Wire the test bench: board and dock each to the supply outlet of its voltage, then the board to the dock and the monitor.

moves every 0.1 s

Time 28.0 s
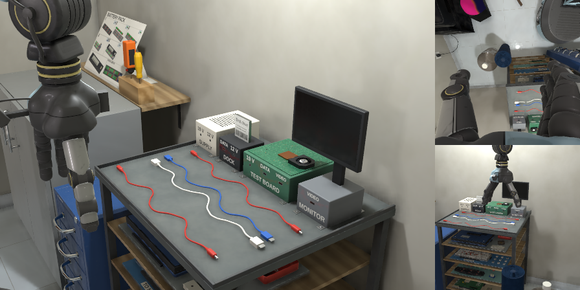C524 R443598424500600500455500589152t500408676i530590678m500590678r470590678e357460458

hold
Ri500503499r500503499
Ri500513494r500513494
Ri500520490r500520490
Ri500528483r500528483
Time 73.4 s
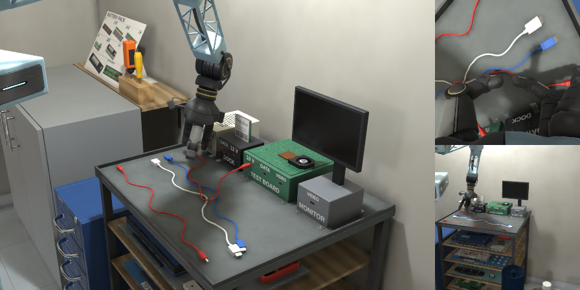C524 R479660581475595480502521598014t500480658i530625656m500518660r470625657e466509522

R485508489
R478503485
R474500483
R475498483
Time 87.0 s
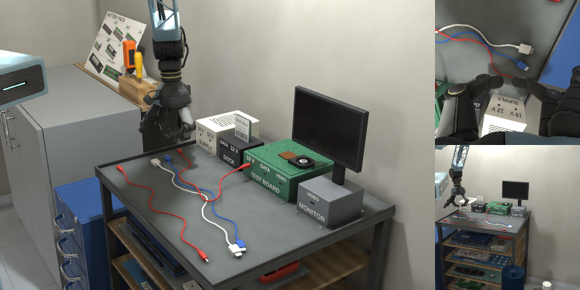C524 R468651594504600491430509571014t500480658i530625656m500518660r470625656e456491530

R500501491491535505500e505515504
R500502491492535506500e507516501
R500502491493533507500e510516495
R501502492494529507500e510515493
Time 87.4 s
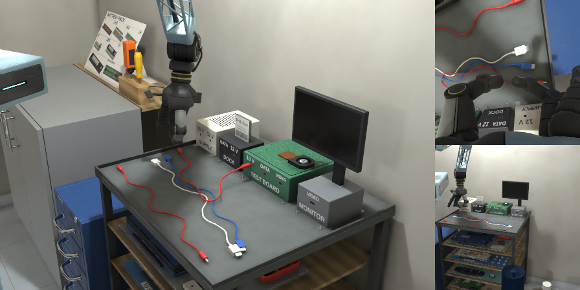C524 R468651590486597479480517596014t500480658i530625656m500518660r470625657e459497530

R501502493496522505500e509511491
R501501496498514503500e506507493
R500499498499506502500
hold
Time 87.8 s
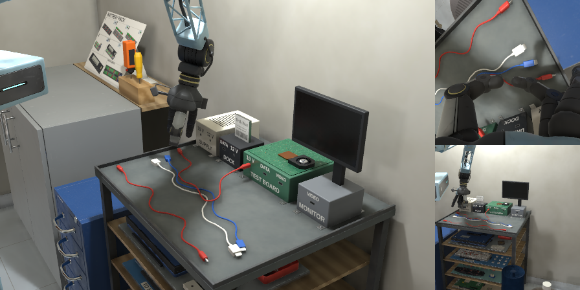C524 R468652588476595480502521598014t500480658i530625656m500518660r470625657e461501527

R500500500
hold
R500500500500498499500
R500499502501494498500
R499499505502487497500
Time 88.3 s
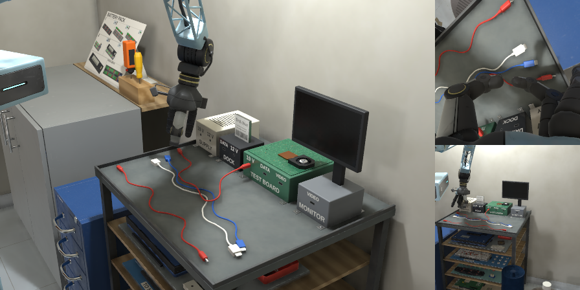C524 R468652588477595479498521598014t500480658i530625656m500518660r470625657e461500528

R500498508504478494500
R500497511506471492500
R500496512507467492500
R500498511508465492500
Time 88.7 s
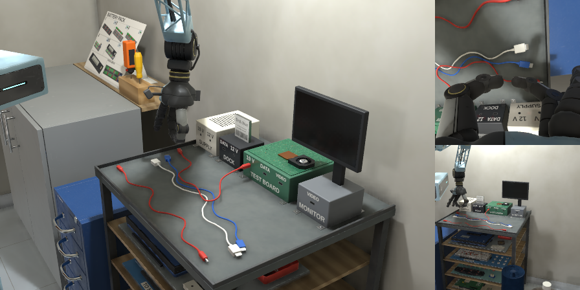C524 R468651592492598481467516593014t500480658i530625656m500518660r470625656e456495532

R501499511509465493500
R501499511510466495500
R502499511511466496500
R502500511512465497500e509496481
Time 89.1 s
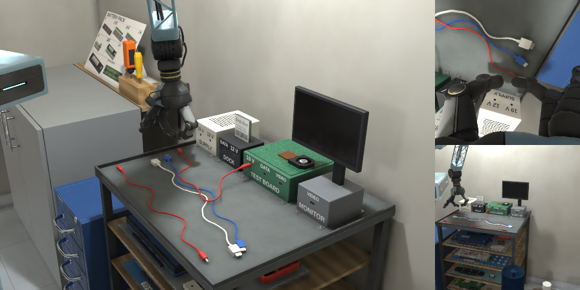C524 R469651598508600498421508561014t500480658i530625656m500518660r470625656e455490530

R502501511512465499500
R503503511512467501500
R504505510511470502500
R504506509510473502500
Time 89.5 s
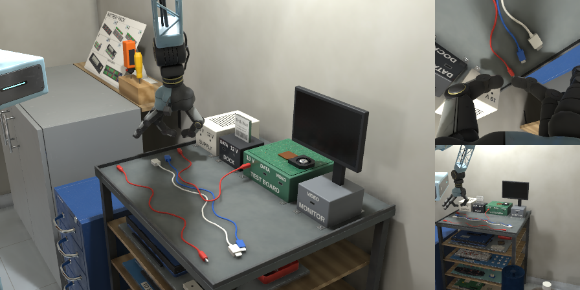C524 R470652603505599516402502521014t500480658i530625656m500518660r470625656e463495517

R503505507508479503500
R502504504505486503500
R502502502503493501500
R500501501
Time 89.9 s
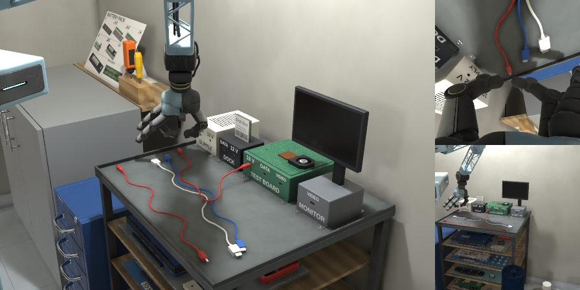C524 R471654606496597526400498492014t500480658i530625656m500518660r470625657e471505507

hold
R500500500500500500500
hold
hold
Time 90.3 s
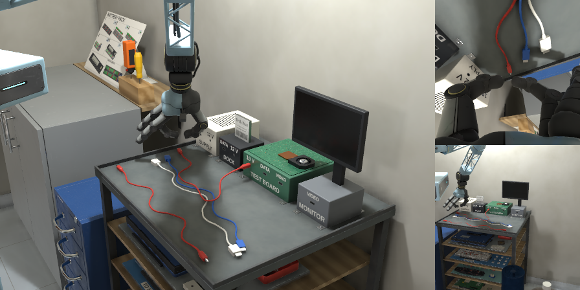C524 R471654606496597526400498492014t500480658i530625656m500518660r470625657e471505507

R499506500496500500500
R499515501491500500500
R500526504485500499500
R500531505482500499500
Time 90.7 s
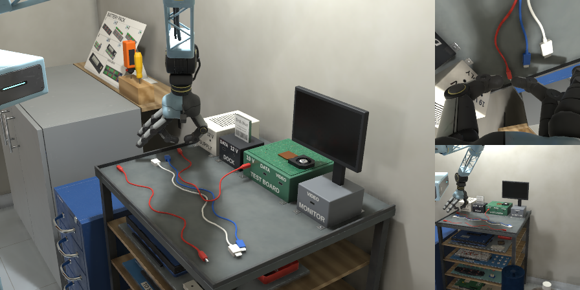C524 R471660607496599514400497492014t500480658i530625656m500518660r470625657e470510515

R499527503486500499500
R499520501492500499500
R500512499
R500506500
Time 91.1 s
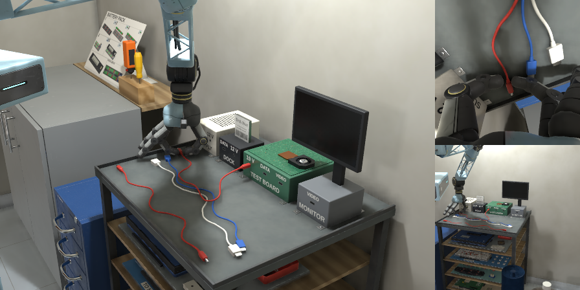C524 R471669607497600500400497492014t500480658i530625656m500518660r470625657e467519525

R500503500
hold
Rt500500501
hold
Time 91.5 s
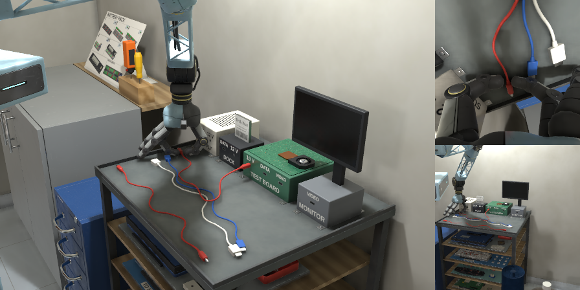C524 R471670607497600500400497492013t500481657i530625656m500517660r470625656e467518526

Rm500499500
R500502500t500504501m500495500
hold
R500502500m500495500
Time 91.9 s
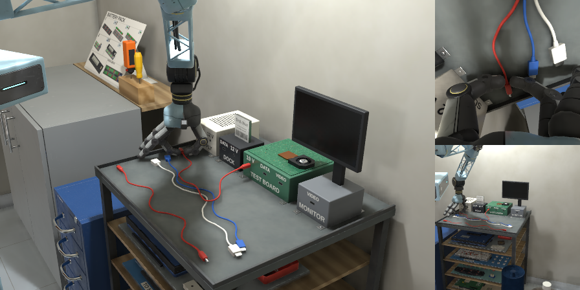C524 R472670607497600500400497492006t500484657i530625656m500514660r470625656e467519526

Rt500503501m500495501
Rt500503501
Rt500501499i500499501m500495497r500499501
Rt500508494i500495504m500484489r500495505
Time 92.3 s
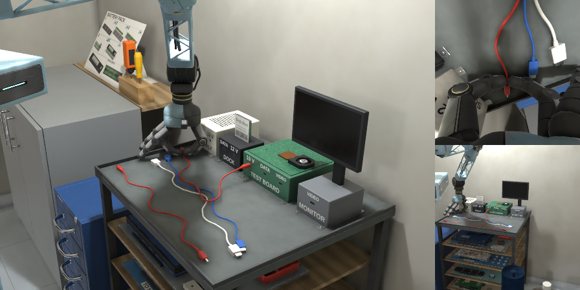C524 R472670607497600500400497492001t500486657i530624657m500510659r470624657e467519526

Rt500517489i500493506m500472480r500493506
R499499499t500518489i500492506m500472480r500493506
R499495499t500516491i500492506m500476483r500492506
R500489500t500514492i500492506m500478485r500492506e502495493
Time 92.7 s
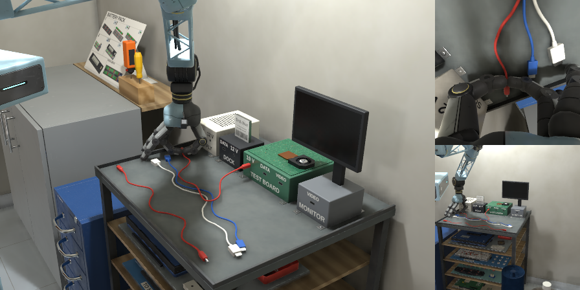C524 R471669607497600500400497492000t500487657i530615664m500508659r470616664e467518526

R500482500500502501500t500512494i500492505m500481489r500492506e502491492
R498473500501509502500t500509496i500492505m500486492r500492505e501483490
R497467501503517504500t500507497i500492505m500489494r500492505e500475486
R495470501504525505500t500505498m500492496r500496502e501478484
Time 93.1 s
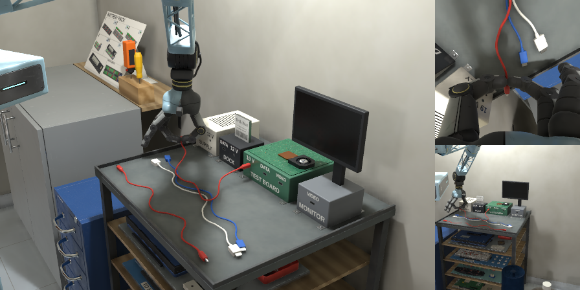C524 R471659607494600502400494506000t500487658i530607670m500508660r470607670e467511521

R495477502506532506500t500503499i500499501m500495498e501480484
R494489502507535506500i500505497r500504497
R494499501508535506500i500508495r500507495
R493508502508533505500t500504498i500509495m500495497r500508495
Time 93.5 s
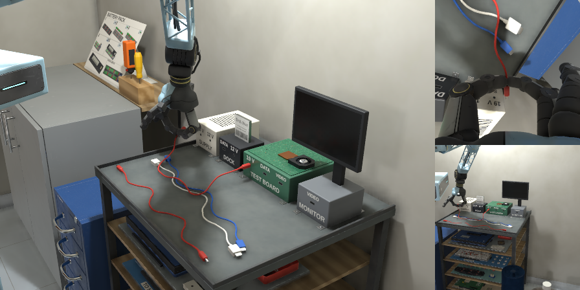C524 R468654609491598518420482557000t500487658i530610668m500508660r470610668e467503516

R494514501508531503500i500506496m500494497r500506496
R495514501506523501500t500504498m500493496
R496510501504515501500t500505497i500501499
R499505500502507500500i500501500m500492495
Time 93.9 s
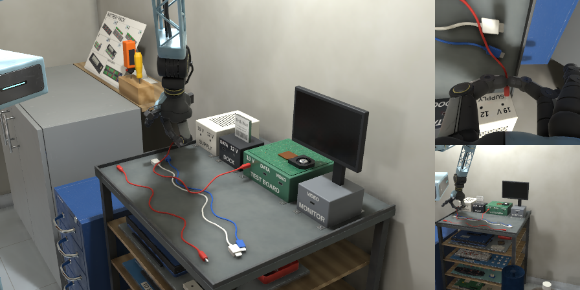C524 R466659610496596527441476577000t500488658i530615665m500508660r470614665e462498523

R500502499
Rt500506496i500498501m500490494r500499501
Rt500507496i500501499r500497502
Ri500509492m500489493r500508494
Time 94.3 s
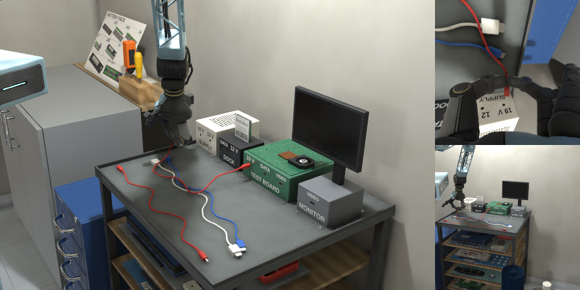C524 R466659610496596528441476577000t500488658i530614666m500508660r470614666e461498524

Ri500512490r500513490
hold
hold
hold
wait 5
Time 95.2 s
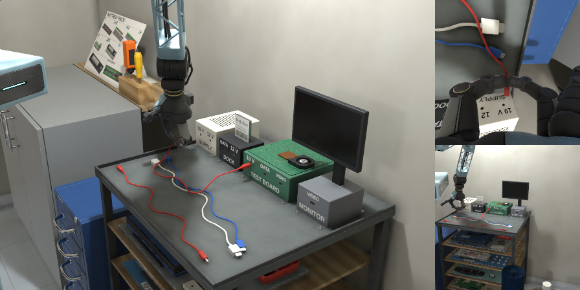C524 R466659610496596527441476577000t500488658i530626656m500508660r470625657e461498524

R501501501500501503500
R503502502500501506500
R507503503500501511500
R509502506500501514500
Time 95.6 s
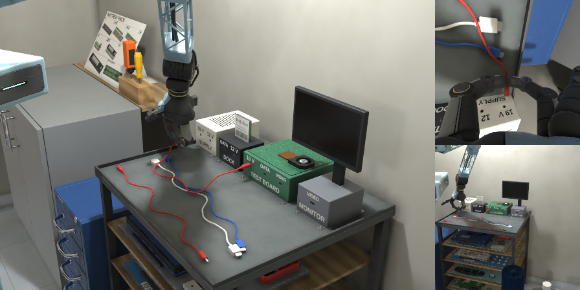C524 R467660610491596527443473578000t500488658i530626656m500508660r470625657e468507516

R512502507501501513500
R513501508501501510500
R511501507501500506500
R508500506
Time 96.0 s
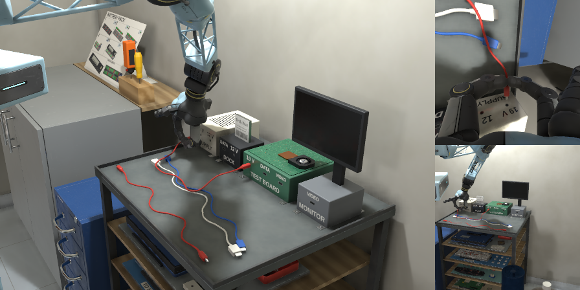C524 R472660614474593528450463578000t500488658i530626656m500508660r470625657e475523507

R504500503
hold
hold
R501500500
R503500502500499500500
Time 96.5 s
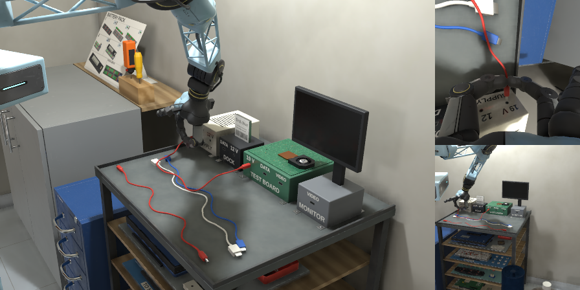C524 R473660615474592528450462578000t500488658i530626656m500508660r470625657e475524507

R505500503500498500500
R506500503500498500500
R505500503
R504500503
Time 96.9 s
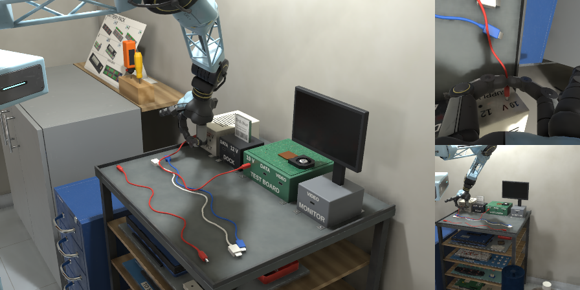C524 R476660616473592527448462577000t500488658i530626656m500508660r470625657e475526507

R504500503
R505499503
R507497504
R508495506500501500500
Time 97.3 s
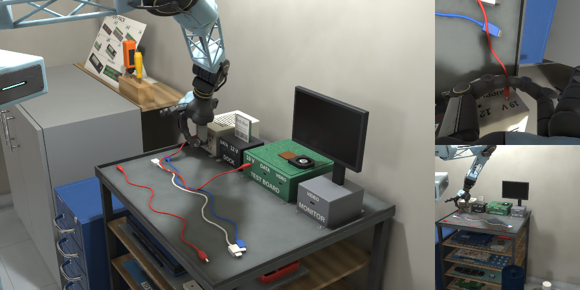C524 R476661617473592527448462577000t500488658i530626656m500508660r470625657e475527508

R509495507
R510496507
R511497507
R511498506
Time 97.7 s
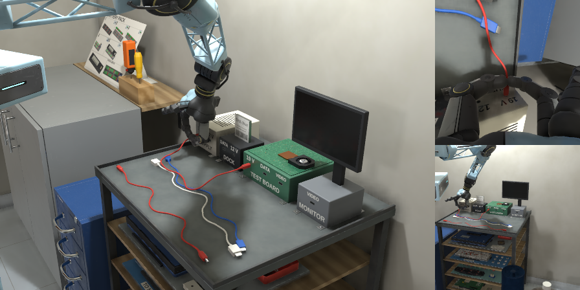C524 R477660618473592527449462577000t500488658i530626656m500508660r470625657e475527509

hold
hold
R510498506
R511498507
R512497507
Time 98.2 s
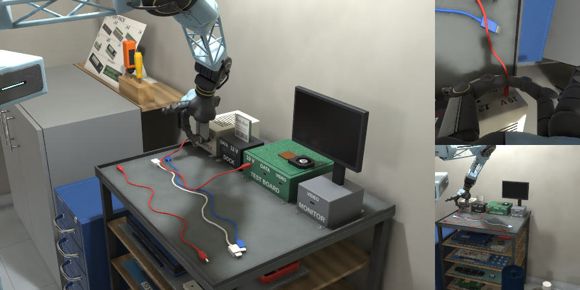C524 R477660618473592527449462577000t500488658i530626656m500508660r470625657e475528509

R513497508
hold
hold
hold
R510499506
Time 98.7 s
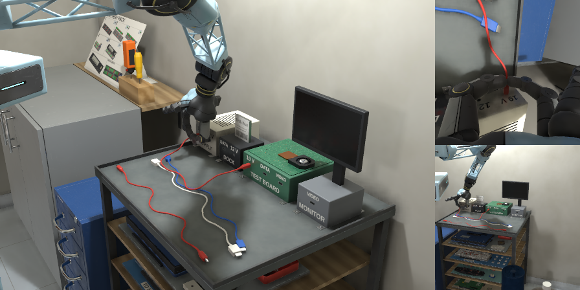C524 R478659618473592527449463577000t500487658i530626656m500508660r470625657e475527509

R508499505
R505499503
R502499501
R500500500
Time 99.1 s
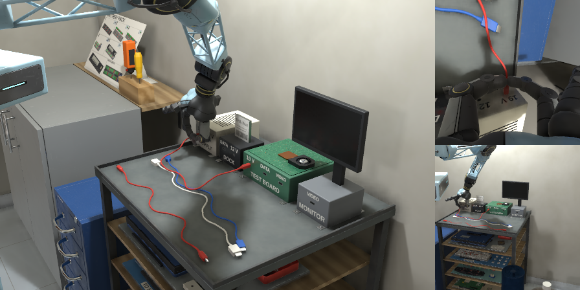C524 R478659618473592527449462577000t500487658i530626656m500508660r470625657e475526508

R498500499
hold
hold
Rt500499500i500499501m500503500r500501499
R499500499t500496500m500507500
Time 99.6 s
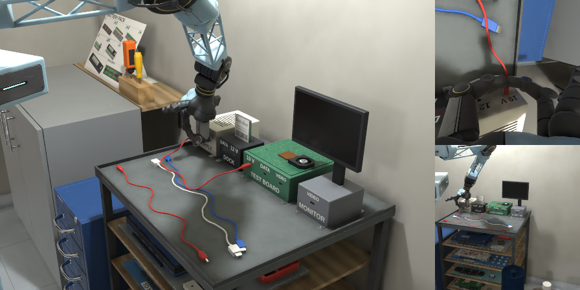C524 R478659618473592527449462577000t500487658i530626656m500508660r470624657e475526508

Rt500492500m500512500
Rt500491500m500509500r500501499
Rt500496500m500504500
hold
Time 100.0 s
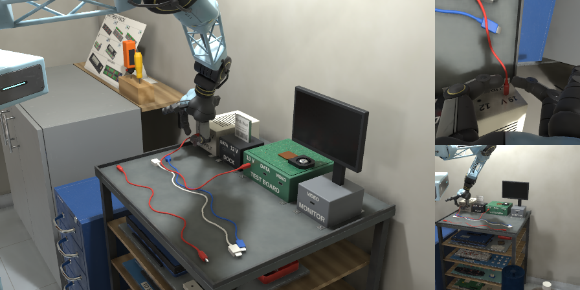C524 R477659618473592527449462577015t500480658i530625657m500518660r470624658e475526508

Rm500499500
R498497499
R496493497
R492487494500497499500
R487483489499493498500e500484492
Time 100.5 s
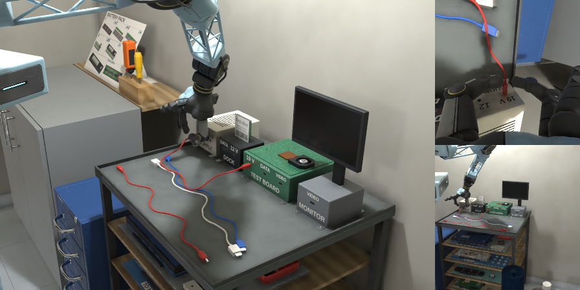C524 R476657617473592527448462577014t500480658i530625657m500517660r470623658e475523507

R479483483499486496500e499480493
R473487478499479494500e497476494
R469492474500473491500e496475495
R466497472501469490500
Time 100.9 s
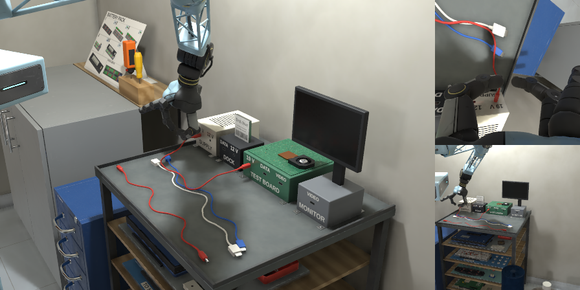C524 R465651607476595519424469558014t500480658i530625657m500517660r470623658e474513504

R466499471502468491500
R466499471503468491500
R467500471504468491500
R467500471505468492500
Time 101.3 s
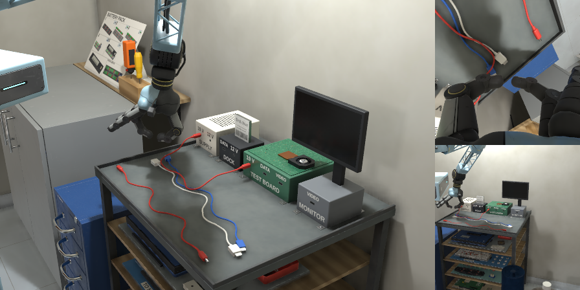C524 R452651596481597514404479519014t500480658i530625657m500517660r470623658e471503502

R467501471507468494500
R468503470507468495500e500492487
R470505472507470496500e502497486
R472506476507473497500e503500487
